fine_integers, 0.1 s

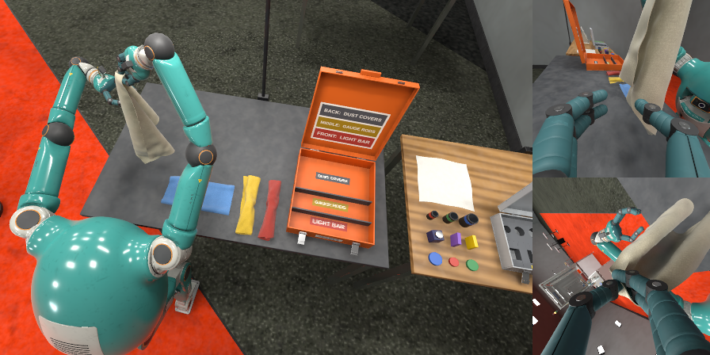R 542 6 499, 16 76 -63, -55 -46 -69, 0, tips 0 -1 144, 12 -4 144, -12 5 147. L 628 114 270, -33 -91 -25, -94 32 9, 37, tips 0 28 145, 12 -27 147, -12 -27 147. Base. Camera -51 -524 1124, 46 4 -89, 18 -98 5
54217,605,49944,-21308,7418,1395,0,0,-118,14432,1151,-424,14395,-1151,465,14721,62842,11409,27007,11618,-14995,7845,3735,0,2753,14527,1151,-2699,14676,-1152,-2684,14679,0,0,0

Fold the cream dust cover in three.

54211,598,49950,-21311,7401,1403,0,0,2503,12625,1152,-1966,13350,-1151,-2084,13353,62841,11405,27011,11617,-14996,7843,3738,0,2782,14534,1151,-2733,14684,-1151,-2679,14692,-20,-10,0
